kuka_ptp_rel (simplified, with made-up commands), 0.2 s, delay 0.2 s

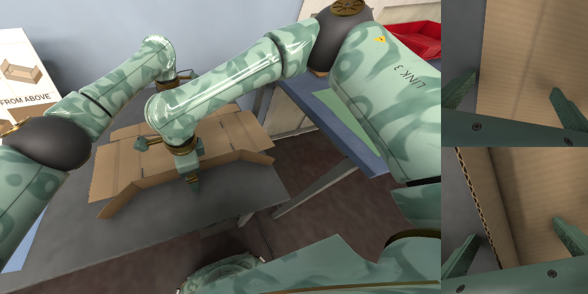R joints 121 11 -107 110 121 -85 28, 445 3 15, 0 1 -100, 100 4 0, 109. L joints 99 -4 -71 45 113 -122 -1, 653 7 23, -5 0 -100, -100 -3 5, 110. Torso joints 140. Base. Head -17 54. Camera 232 -22 399, 56 -17 -81, -29 -96 0

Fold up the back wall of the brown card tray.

R: PTP_REL {A1 -0.08, A2 -0.12, A3 -0.05, A4 -0.31, A5 0.28, A6 -0.17, A7 -0.29}
R: GRIP(109.8)
L: PTP_REL {A1 -0.43, A2 -0.04, A3 -0.07, A4 -0.04, A5 -0.57, A6 0.52, A7 -0.32}
